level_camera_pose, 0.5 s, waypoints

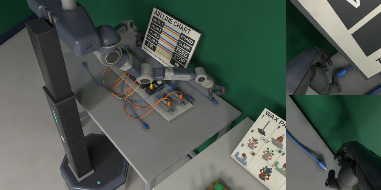R 457 1088 1089, 26 91 -33, 78 0 62, 15, tips 17 26 106, 17 68 107, 6 43 74, -10 40 66, -21 39 60. L 8 1089 1653, 0 100 0, -81 0 -59, 15, tips 17 -26 106, 17 -68 108, 7 -44 74, -10 -40 66, -22 -39 60. Base. Camera 1980, 1 70 72, 100 -1 0
R614772522526591467578500562015t500500500i500500500m500500500r500500500l500500500 L502772663500600500419500441015t500500500i500500500m500500500r500500500l500500500 B500500500

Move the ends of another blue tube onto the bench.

R614784522526591467578500562015m500500499 L502783663500600500422500437015
